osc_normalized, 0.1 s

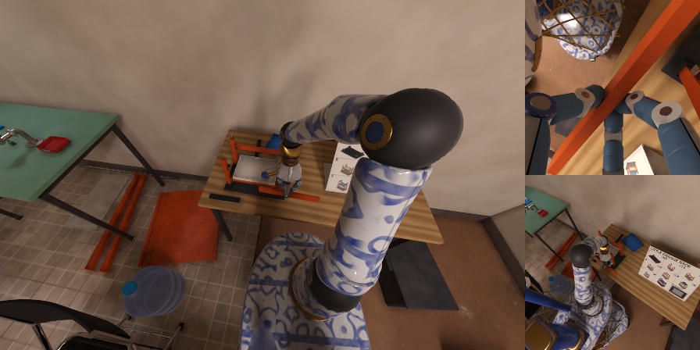R 367 81 957, -22 -5 -97, 97 -14 -22, 5, tips 0 -16 145, 2 6 145, -7 5 143. Base. Camera 13 155 1555, 58 4 -81, 7 -100 0

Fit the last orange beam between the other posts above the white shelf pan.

[0.036, 0.143, 0.015, 0.007, -0.045, 0.030, 0.63, 0.000, 0.000, 0.000, 0.000, 0.000, 0.000, 0.000, 0.000, 0.000, 0.000, 0.000, 0.000]
